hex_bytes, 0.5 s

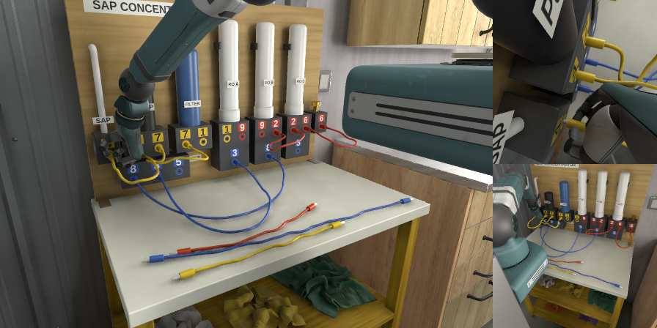R -357 257 800, -85 52 10, 52 82 23, 1, tips 15 36 105, 18 57 107, 7 45 63. Camera 404, 0 32 95, 100 -1 0

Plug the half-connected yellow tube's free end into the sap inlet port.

81F7E0813800800800FFF800800800800800800800800800
